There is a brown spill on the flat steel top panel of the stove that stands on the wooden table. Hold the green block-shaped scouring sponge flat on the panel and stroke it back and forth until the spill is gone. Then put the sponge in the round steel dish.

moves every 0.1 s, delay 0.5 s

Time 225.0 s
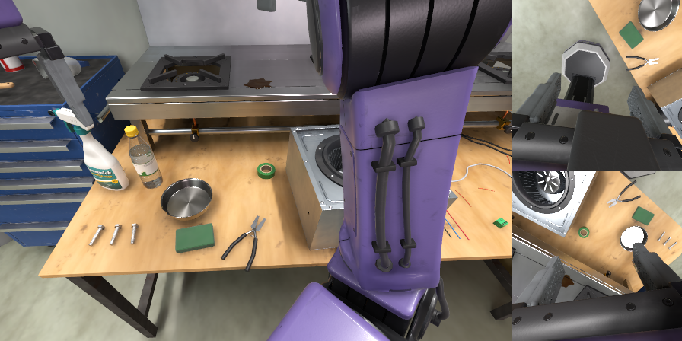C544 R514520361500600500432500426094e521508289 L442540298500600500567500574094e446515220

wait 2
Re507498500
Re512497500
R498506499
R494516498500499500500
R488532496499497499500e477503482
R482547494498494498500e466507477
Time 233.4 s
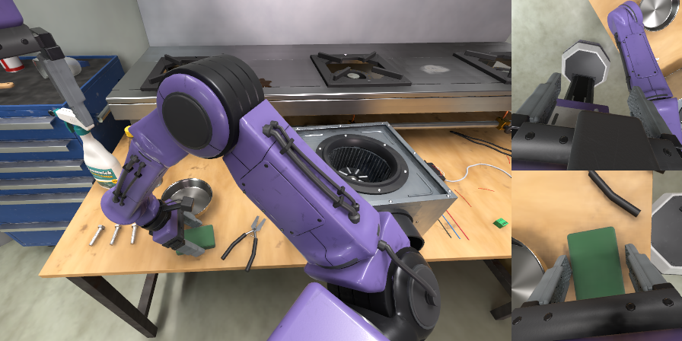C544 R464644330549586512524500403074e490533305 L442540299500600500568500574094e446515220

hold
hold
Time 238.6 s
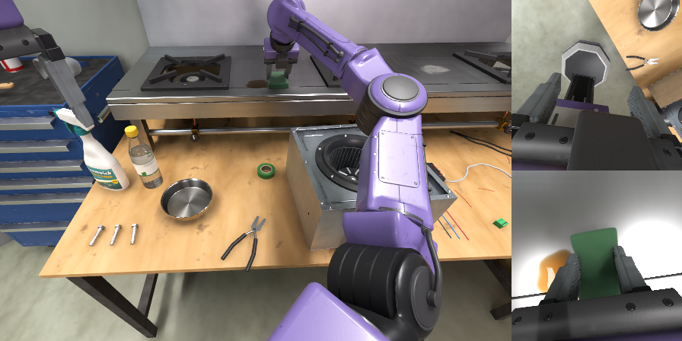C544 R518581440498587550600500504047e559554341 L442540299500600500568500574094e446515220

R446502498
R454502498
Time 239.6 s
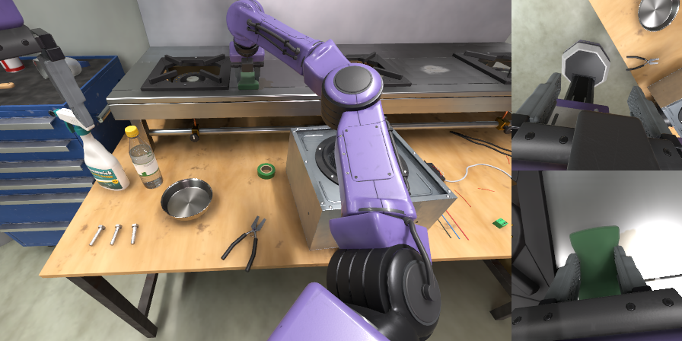C544 R496582438498586550600500504047e544550343 L442540299500600500568500574094e446515220

R482502498
R459502498
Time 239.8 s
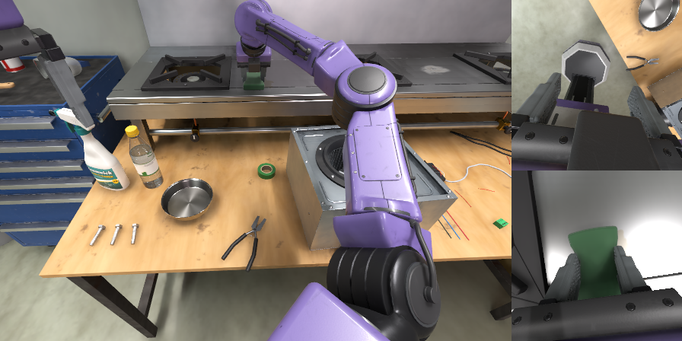C544 R504582438498586551600500504047e551551342 L442540299500600500568500574094e446515220

R448501498
R448501498
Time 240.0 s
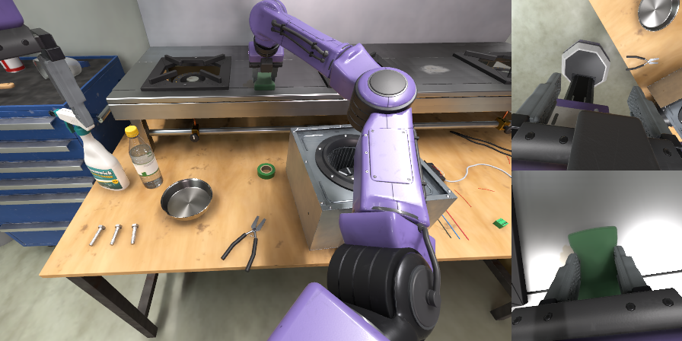C544 R511582437498586550600500504047e556552341 L442540299500600500568500574094e446515220

R463501499
R488502500
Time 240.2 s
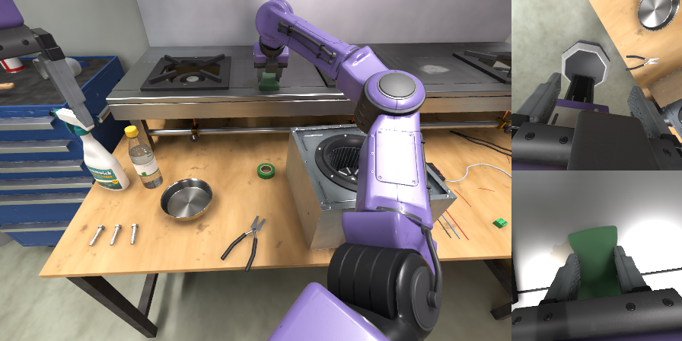C544 R510582437498586550600500504047e557552341 L442540299500600500568500574094e446515220

R514502502
R538501503
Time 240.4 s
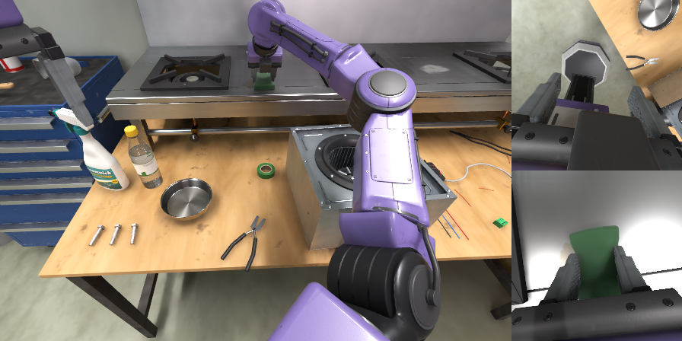C544 R503582437498587550600500504047e551551342 L442540299500600500568500574094e446515220

R553501504
R562501505
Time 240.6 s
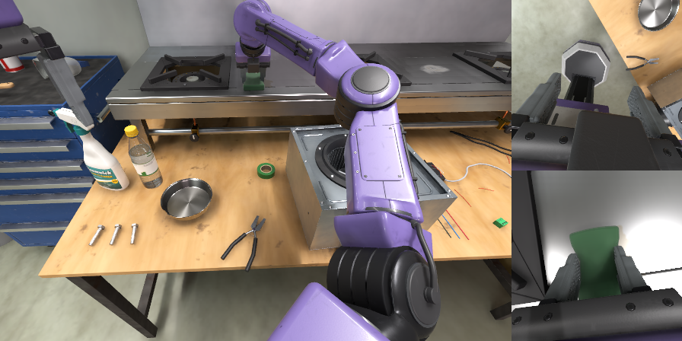C544 R495582437499587550600499504047e545550342 L442540299500600500567500574094e446515220

R560502505
R551502504
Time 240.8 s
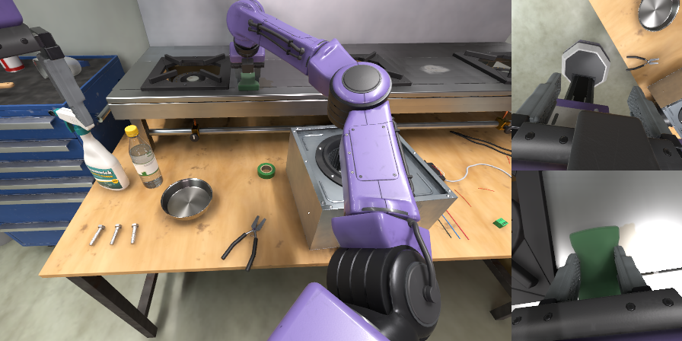C544 R496582437498586550600500504047e546550342 L442540299500600500567500574094e446515220

R537502503
R523502502
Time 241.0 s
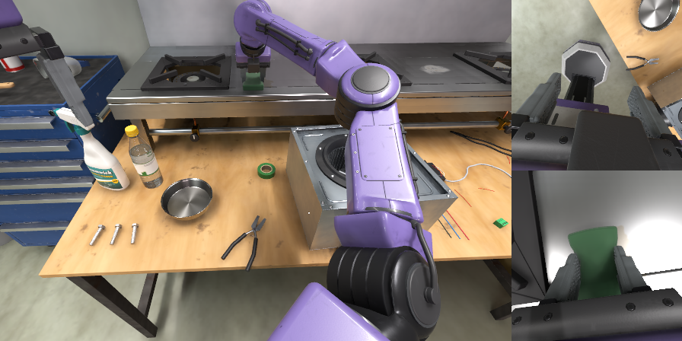C544 R503582437498586550600500504047e551551342 L442540299500600500567500574094e446515220

hold
hold
